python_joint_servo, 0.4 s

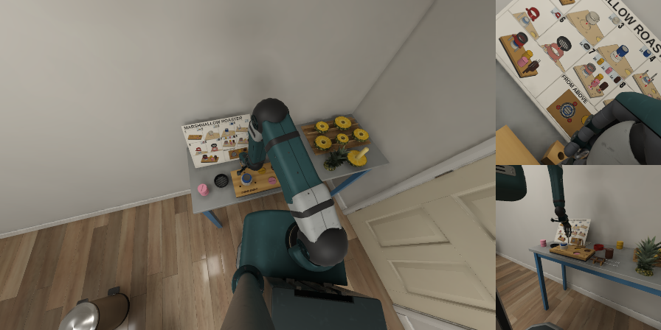R joints -28 63 113 -35 0, 493 253 988, 3 1 -100, 88 48 3, 3, tips 16 39 124, 21 57 125, 4 57 125. Torso joints 938. Base. Camera 4 180 1871, 48 5 -87, 10 -100 0
arm.servo_j([-0.497, 1.095, 1.974, -0.603, 0.001])
arm.gripper.move(0.003)
arm.move_thumb(0.016, 0.039, 0.124)
arm.move_index(0.021, 0.057, 0.125)
arm.move_middle(0.004, 0.057, 0.125)
torso.move(0.938)
base.move(0.000, 0.000, 0.000)

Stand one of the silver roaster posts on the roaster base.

arm.servo_j([-0.503, 1.141, 1.966, -0.645, -0.002])
arm.gripper.move(0.000)
arm.move_thumb(0.016, 0.045, 0.122)
arm.move_index(0.020, 0.053, 0.124)
arm.move_middle(0.005, 0.054, 0.124)
